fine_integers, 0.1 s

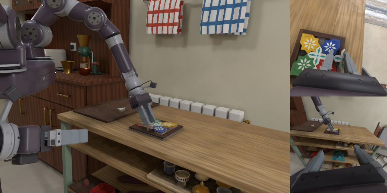R 247 -331 910, 70 66 -26, 71 -64 28, 94. L 532 47 810, 36 -41 -84, -74 -67 1, 33. Base. Camera 324 -826 1120, 20 95 -22, 98 -20 4
24702,-33055,91022,-19836,-11508,-17067,9400,53167,4656,81007,25619,-11400,7578,3350,0,0,0

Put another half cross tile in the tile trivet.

24699,-33063,91022,-19837,-11513,-17069,9400,53124,4745,80321,25617,-11399,7579,2301,9,-11,0
